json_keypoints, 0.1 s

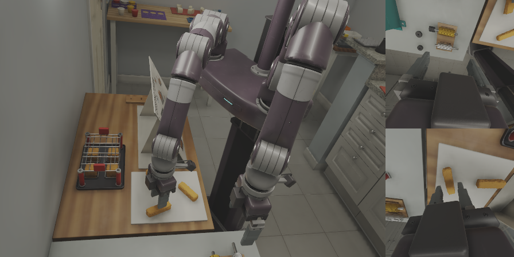R 428 157 76, -1 -1 -100, -4 -100 1, 38. L 344 405 226, -1 0 -100, -40 -92 1, 94. Base. Camera 753 642 822, -51 -61 -61, -83 54 15
{"right": {"points": [429.0, 158.9, 195.9, 429.4, 186.6, 75.6, 427.3, 128.3, 76.3]}, "left": {"points": [344.7, 405.5, 346.2, 320.9, 352.9, 226.5, 366.8, 457.3, 225.9]}, "base": [0.0, 0.0, 0.000]}

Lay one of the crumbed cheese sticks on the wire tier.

{"right": {"points": [428.3, 159.4, 189.6, 428.7, 187.7, 69.4, 426.6, 129.4, 69.9]}, "left": {"points": [345.0, 404.9, 346.3, 321.1, 352.4, 226.6, 367.1, 456.7, 226.0]}, "base": [0.0, 0.1, 0.000]}
